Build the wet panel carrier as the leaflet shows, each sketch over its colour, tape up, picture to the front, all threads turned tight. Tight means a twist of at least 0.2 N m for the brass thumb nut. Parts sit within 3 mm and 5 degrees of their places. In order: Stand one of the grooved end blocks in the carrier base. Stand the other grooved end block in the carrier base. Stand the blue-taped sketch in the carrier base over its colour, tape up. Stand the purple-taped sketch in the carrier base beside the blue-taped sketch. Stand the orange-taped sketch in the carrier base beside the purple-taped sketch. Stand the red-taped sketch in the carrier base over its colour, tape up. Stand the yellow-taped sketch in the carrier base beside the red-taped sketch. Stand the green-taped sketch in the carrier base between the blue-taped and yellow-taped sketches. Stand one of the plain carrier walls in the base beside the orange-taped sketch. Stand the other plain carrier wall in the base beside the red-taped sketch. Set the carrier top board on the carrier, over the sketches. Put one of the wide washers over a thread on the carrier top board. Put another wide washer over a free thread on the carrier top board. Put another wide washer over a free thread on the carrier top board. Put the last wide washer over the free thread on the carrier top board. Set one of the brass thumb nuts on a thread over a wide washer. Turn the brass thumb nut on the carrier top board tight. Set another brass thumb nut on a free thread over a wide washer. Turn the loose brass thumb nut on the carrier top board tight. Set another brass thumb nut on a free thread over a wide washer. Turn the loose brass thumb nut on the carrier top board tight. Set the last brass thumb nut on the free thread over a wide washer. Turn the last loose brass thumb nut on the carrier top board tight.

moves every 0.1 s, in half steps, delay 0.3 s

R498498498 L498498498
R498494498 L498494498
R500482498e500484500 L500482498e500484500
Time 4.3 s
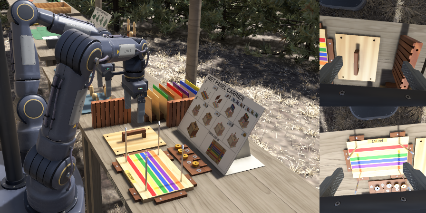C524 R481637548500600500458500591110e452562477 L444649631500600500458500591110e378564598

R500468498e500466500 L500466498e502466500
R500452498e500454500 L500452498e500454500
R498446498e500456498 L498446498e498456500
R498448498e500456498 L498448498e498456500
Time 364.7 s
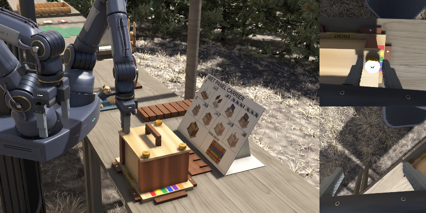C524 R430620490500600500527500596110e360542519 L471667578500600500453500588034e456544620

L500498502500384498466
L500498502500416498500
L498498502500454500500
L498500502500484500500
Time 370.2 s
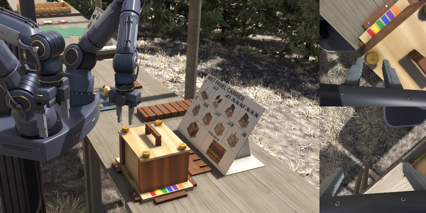C524 R430620490500600500527500596110e360542519 L471657577500600500593500463035e472551640

L491436509
L494460506
L496482504
hold
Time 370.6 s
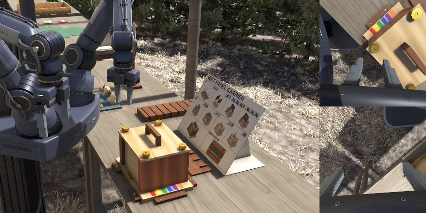C524 R430620490500600500527500596110e360542519 L470638579501600500593499463035e462544649

hold
hold
hold
hold
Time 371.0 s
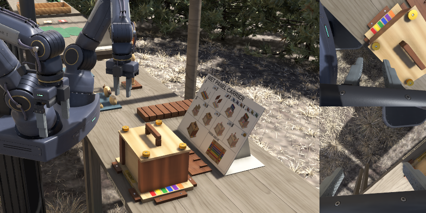C524 R430620490500600500527500596110e360542519 L469633580500600500593500462035e459543651

L500500502
hold
hold
hold
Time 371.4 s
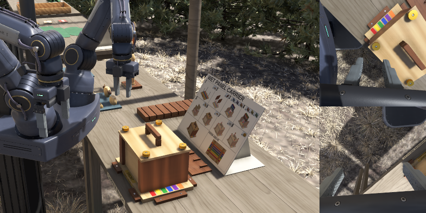C524 R430620490500600500527500596110e360542519 L469633580500600500593500462035e459543651

hold
hold
hold
hold
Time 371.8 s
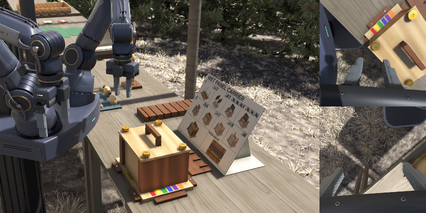C524 R430620490500600500527500596110e360542519 L469633580500600500593500462035e460543651

done
